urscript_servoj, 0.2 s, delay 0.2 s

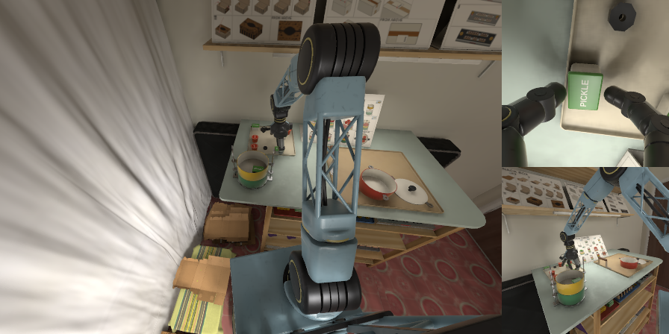R joints 6 31 -1 100 -8 50 7, 720 -108 45, -2 -11 -99, 99 -14 -1, 43, tips 0 -34 176, 30 125 157, 0 32 178, -30 125 157. Torso joints 472. Base. Camera 18 189 696, 66 -12 -74, -18 -98 0
servoj([0.1070, 0.5430, -0.0113, 1.7471, -0.1414, 0.8645, 0.1140])
rq_move(183)
set_thumb([0.000, -0.034, 0.176])
set_index([0.030, 0.125, 0.157])
set_middle([0.000, 0.032, 0.178])
set_ring([-0.030, 0.125, 0.157])
set_torso([0.472])
set_base([0.000, 0.000, 0.0000])

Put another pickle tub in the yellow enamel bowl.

servoj([0.1043, 0.5410, -0.0141, 1.7528, -0.1416, 0.8539, 0.1231])
rq_move(191)
set_thumb([0.000, -0.031, 0.176])
set_middle([0.000, 0.028, 0.178])
set_base([0.000, 0.000, -0.0004])
